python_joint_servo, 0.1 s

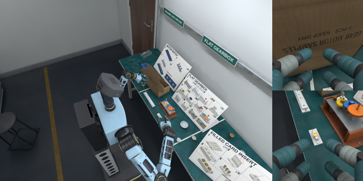R joints 17 58 -37 126 79 -46 61, 420 -78 87, 28 76 -59, 94 -35 0, 20, tips 19 -18 132, 19 18 131, -19 18 131, -19 -18 131. L joints -1 9 25 136 34 -88 73, 480 327 154, 79 -14 -60, -18 -98 0, 14, tips 19 15 131, 19 -15 131, -19 -15 131, -19 15 131. Torso joints 662. Base. Camera -13 -607 1259, 24 60 -76, 90 -43 -4
right.servo_j([0.300, 1.011, -0.642, 2.195, 1.380, -0.795, 1.063])
right.gripper.move(0.020)
right.move_thumb(0.019, -0.018, 0.132)
right.move_index(0.019, 0.018, 0.131)
right.move_middle(-0.019, 0.018, 0.131)
right.move_ring(-0.019, -0.018, 0.131)
left.servo_j([-0.020, 0.157, 0.445, 2.365, 0.588, -1.529, 1.267])
left.gripper.move(0.014)
left.move_thumb(0.019, 0.015, 0.131)
left.move_index(0.019, -0.015, 0.131)
left.move_middle(-0.019, -0.015, 0.131)
left.move_ring(-0.019, 0.015, 0.131)
torso.move(0.662)
base.move(0.000, 0.000, 0.000)

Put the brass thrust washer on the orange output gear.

right.servo_j([0.395, 0.815, -0.748, 2.113, 1.199, -0.855, 1.165])
right.move_middle(-0.019, 0.019, 0.131)
left.servo_j([-0.019, 0.157, 0.445, 2.364, 0.588, -1.529, 1.267])
left.move_thumb(0.019, 0.014, 0.131)
left.move_middle(-0.019, -0.015, 0.132)
left.move_ring(-0.019, 0.015, 0.132)
